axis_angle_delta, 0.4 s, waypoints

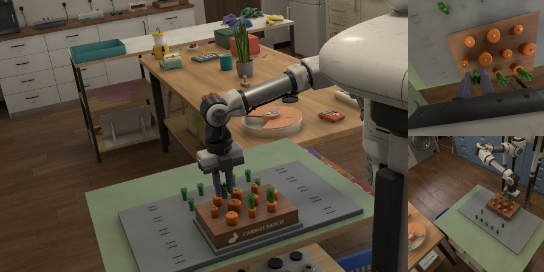R 667 141 155, 1 0 -100, -18 -98 0, 20. Base. Camera -287 671 784, 82 -42 -39, -50 -86 -12

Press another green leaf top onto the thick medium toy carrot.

position: -3.6 0.8 -1.1; rotation: -0.12 0.99 0.06 0.6; gripper: 1.4
base: 0.0 0.0 0.0
